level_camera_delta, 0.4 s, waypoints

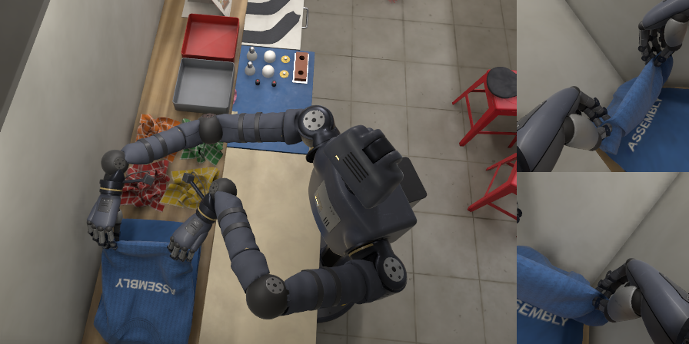R -387 1199 300, -3 85 -52, -17 -52 -84, 3, tips 18 41 123, 22 60 127, 4 57 126, -13 52 122, -28 52 109. L -204 1199 279, -28 92 -28, 58 40 71, 0, tips 18 -43 122, 22 -60 126, 4 -58 124, -12 -53 122, -28 -55 109. Base. Camera 1784, 1 92 39, 100 -1 0

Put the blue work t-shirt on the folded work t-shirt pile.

R506567566507500501497t500524488i498481493m501493496r501499499l500500500 L507567566515508497499t500481491i498517493m500506497r500500500 B500500500
